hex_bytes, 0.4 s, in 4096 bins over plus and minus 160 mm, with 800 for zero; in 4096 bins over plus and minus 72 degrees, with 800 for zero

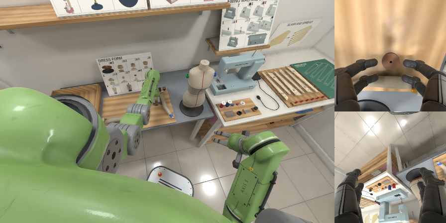R 301 559 170, 15 93 35, -92 0 40, 126, tips 18 -74 147, 18 74 147, -18 74 147, -18 -74 147. L -93 778 581, 0 100 0, -22 0 98, 50, tips 18 33 132, 18 -33 132, -18 -33 132, -18 33 132. Base. Camera 1588, 0 85 52, 100 0 0

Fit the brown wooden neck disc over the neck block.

8008008008008008000008008008008008008008008008008008008007F780B9C98008008009B5800800800800800800800800800800800800800800800
